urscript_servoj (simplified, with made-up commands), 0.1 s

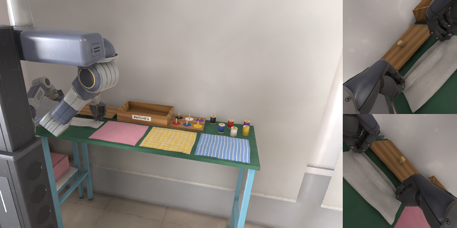R joints 104 -46 -108 78 -38 -57 -9, 518 70 31, 0 0 -100, 97 26 0, 0, tips 15 45 124, 21 56 124, 4 50 126, -13 48 122, -28 50 109. L joints 8 18 9 90 17 -77 -32, 527 263 30, 0 0 -100, -97 26 0, 0, tips 16 -36 123, 20 -46 124, 4 -45 125, -13 -47 122, -28 -49 109. Torso joints 596. Base. Camera -639 -610 631, 90 19 -40, 23 -97 4
right: servoj([1.8114, -0.8083, -1.8780, 1.3536, -0.6660, -0.9938, -0.1634])
right: rq_move(255)
right: set_thumb([0.015, 0.045, 0.124])
right: set_index([0.021, 0.056, 0.124])
right: set_middle([0.004, 0.050, 0.126])
right: set_ring([-0.013, 0.048, 0.122])
right: set_little([-0.028, 0.050, 0.109])
left: servoj([0.1477, 0.3167, 0.1586, 1.5774, 0.2913, -1.3374, -0.5608])
left: rq_move(255)
left: set_thumb([0.016, -0.036, 0.123])
left: set_index([0.020, -0.046, 0.124])
left: set_middle([0.004, -0.045, 0.125])
left: set_ring([-0.013, -0.047, 0.122])
left: set_little([-0.028, -0.049, 0.109])
set_torso([0.596])
set_base([0.000, 0.000, 0.0000])

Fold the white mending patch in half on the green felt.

right: servoj([1.8006, -0.8030, -1.8731, 1.3635, -0.6641, -0.9963, -0.1611])
right: set_thumb([0.020, 0.077, 0.106])
right: set_index([0.020, 0.042, 0.118])
right: set_middle([0.005, 0.039, 0.120])
right: set_ring([-0.013, 0.049, 0.121])
left: servoj([0.1486, 0.3085, 0.1594, 1.5875, 0.2930, -1.3407, -0.5612])
left: set_thumb([0.017, -0.046, 0.120])
left: set_index([0.020, -0.039, 0.121])
left: set_middle([0.004, -0.043, 0.123])
left: set_little([-0.027, -0.049, 0.109])
set_base([0.000, 0.000, 0.0001])
